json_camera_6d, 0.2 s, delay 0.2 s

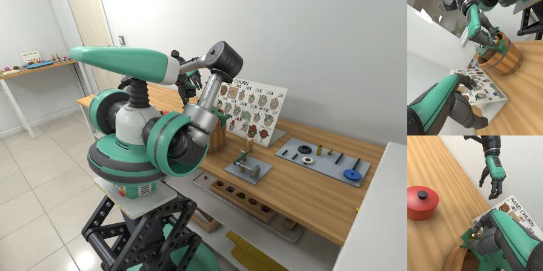R -88 -168 1172, 9 85 52, 28 -52 81, 4, tips 13 35 124, 16 62 125, 7 45 62, -10 43 56, -22 41 51. L -46 -288 1345, 45 78 44, -48 -20 85, 76, tips 16 -1 124, 24 -93 126, 6 -92 125, -10 -40 66, -21 -39 60. Base. Camera 669, -9 -85 -52
{"right": {"position": [-0.088, -0.168, 1.172], "rotation": [-0.957, -0.068, 0.282, 0.275, -0.522, 0.807], "gripper": 0.004, "thumb": [0.013, 0.035, 0.124], "index": [0.016, 0.062, 0.125], "middle": [0.007, 0.045, 0.062], "ring": [-0.010, 0.043, 0.056], "little": [-0.022, 0.041, 0.051]}, "left": {"position": [-0.046, -0.288, 1.345], "rotation": [-0.749, 0.598, -0.283, -0.483, -0.201, 0.852], "gripper": 0.076, "thumb": [0.016, -0.001, 0.124], "index": [0.024, -0.093, 0.126], "middle": [0.006, -0.092, 0.125], "ring": [-0.010, -0.040, 0.066], "little": [-0.021, -0.039, 0.060]}, "base": [0.000, 0.000, 0.000]}

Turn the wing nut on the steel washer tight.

{"right": {"position": [-0.086, -0.167, 1.172], "rotation": [-0.907, -0.141, 0.396, 0.410, -0.507, 0.758], "gripper": 0.000, "thumb": [0.022, 0.046, 0.120], "index": [0.017, 0.050, 0.121], "middle": [0.007, 0.045, 0.062], "ring": [-0.010, 0.044, 0.056], "little": [-0.021, 0.041, 0.051]}, "left": {"position": [-0.045, -0.287, 1.345], "rotation": [-0.750, 0.597, -0.284, -0.484, -0.202, 0.852], "gripper": 0.076, "thumb": [0.016, -0.001, 0.125], "index": [0.024, -0.093, 0.126], "middle": [0.006, -0.093, 0.125], "ring": [-0.010, -0.040, 0.066], "little": [-0.021, -0.039, 0.060]}, "base": [0.000, 0.000, 0.000]}
